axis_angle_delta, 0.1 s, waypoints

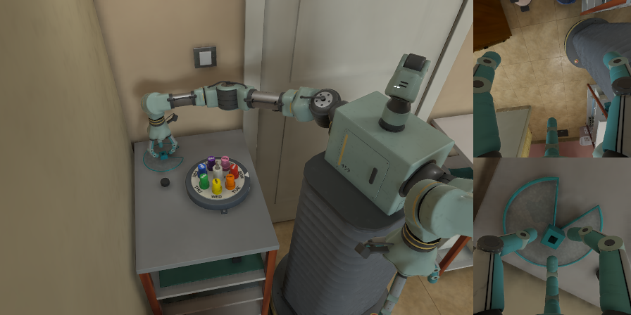R 463 -664 861, 0 0 -100, 19 98 0, 49, tips 0 -32 146, 28 16 146, -28 16 146. L 337 301 1220, 0 0 -100, 0 -100 0, 142, tips 0 82 147, 71 -41 147, -71 -41 147. Base. Camera 799 439 1930, -38 -60 -71, -85 53 0

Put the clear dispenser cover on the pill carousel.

right position: 0.0 0.0 -1.5; rotation: 0.09 -0.90 -0.42 0.4; gripper: 4.1; thumb: 0.0 0.2 0.0; index: -0.5 -0.2 -0.1; middle: 0.5 -0.3 -0.1
left position: 0.0 -0.1 0.0; rotation: -0.70 -0.72 0.06 0.1
base: 0.0 0.0 0.0
